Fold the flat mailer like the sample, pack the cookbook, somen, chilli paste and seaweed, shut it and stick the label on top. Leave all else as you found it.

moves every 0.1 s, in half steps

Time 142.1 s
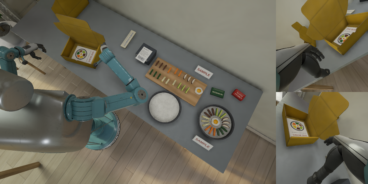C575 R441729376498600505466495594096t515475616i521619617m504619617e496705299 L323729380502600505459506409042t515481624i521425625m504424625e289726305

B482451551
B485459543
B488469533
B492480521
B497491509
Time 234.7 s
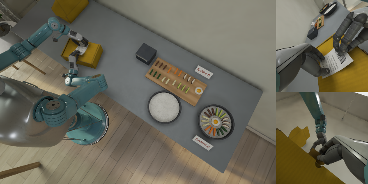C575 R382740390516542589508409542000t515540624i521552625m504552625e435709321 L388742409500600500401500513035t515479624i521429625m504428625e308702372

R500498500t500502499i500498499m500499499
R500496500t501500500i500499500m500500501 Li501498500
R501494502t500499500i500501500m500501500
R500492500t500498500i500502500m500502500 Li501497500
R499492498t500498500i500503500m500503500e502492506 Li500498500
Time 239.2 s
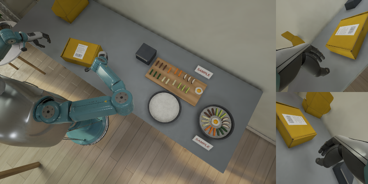C575 R437729366500600506496494600019t515530624i521563625m504563625e479662282 L326729405503600504433505426035t515478624i521428625m504428625e251711352

L492502503500496500500
hold
hold
hold
hold
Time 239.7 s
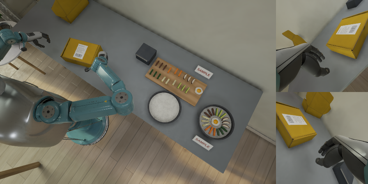C575 R437729366500600506496494600019t515530624i521563625m504563625e479662282 L326729405503600504434505425035t515478624i521428625m504428625e250711352

hold
hold
hold
hold
hold
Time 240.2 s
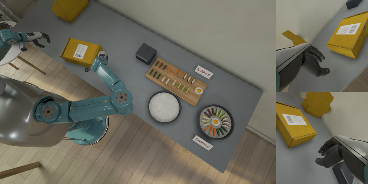C575 R437729366500600506496494600019t515530624i521563625m504563625e479662282 L326729405503600504434505425035t515478624i521428625m504428625e251711352

done
